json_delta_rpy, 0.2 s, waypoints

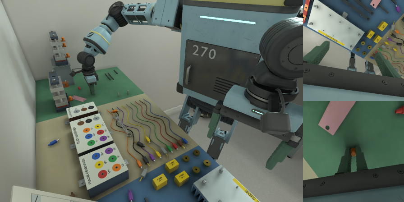R 268 -615 17, 0 0 -100, -34 -94 0, 12. L 393 180 268, 0 0 -100, 0 -100 0, 110. Base. Camera 691 167 529, -65 -50 -56, -63 77 4

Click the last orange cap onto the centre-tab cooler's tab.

{"right": {"position": {"x": 0.8, "y": -0.6, "z": 4.5}, "grip": 0.00}, "base": {"forward": -0.1, "left": 0.1, "turn_left": 0.0}}
